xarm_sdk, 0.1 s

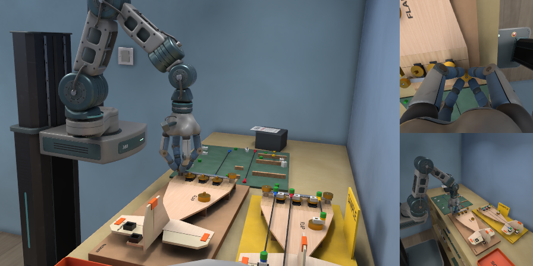R 414 -101 884, 0 0 -100, -65 76 0, 18, tips 0 -18 156, 18 0 158, 0 19 157, -19 0 157. Base. Camera 848 -1126 1254, -34 91 -24, 93 35 4
arm.set_servo_cartesian([413.6, -101.0, 883.8, -180.0, 0.0, -139.3])
arm.set_gripper_position(95)
arm.move_thumb(0.0, -18.0, 156.4)
arm.move_index(17.8, 0.0, 157.5)
arm.move_middle(0.0, 19.0, 157.4)
arm.move_ring(-18.9, 0.0, 156.7)
base.move(0.0, 0.0, 0.0)

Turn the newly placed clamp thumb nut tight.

arm.set_servo_cartesian([413.6, -101.0, 883.7, -180.0, 0.0, -167.3])
arm.set_gripper_position(16)
arm.move_thumb(0.0, -12.4, 153.8)
arm.move_index(4.9, 0.0, 151.4)
arm.move_middle(0.0, 6.2, 151.1)
arm.move_ring(-7.1, 0.0, 151.3)
